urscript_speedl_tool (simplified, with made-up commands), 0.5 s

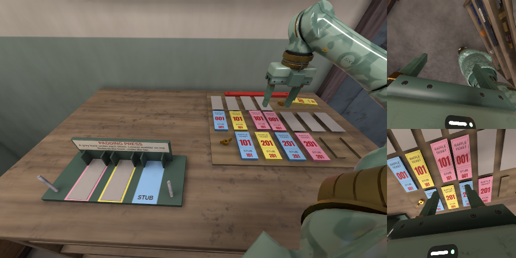R 274 256 418, -1 100 0, 100 1 -4, 62. L -435 326 -176, 0 100 0, 80 0 60, 110. Base. Head -37 41. Camera 384, 0 66 75, 100 0 0

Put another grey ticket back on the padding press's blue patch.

right: speedl(in_tool([0.072, 0.198, 0.062, -0.01, -0.01, -0.01]), a=5)
right: rq_move(111)
left: speedl(in_tool([0.000, 0.000, 0.000, 0.00, 0.00, 0.00]), a=5)
left: rq_move(0)
set_base([0.000, 0.000, 0.000])
set_head([0.00, 0.00])
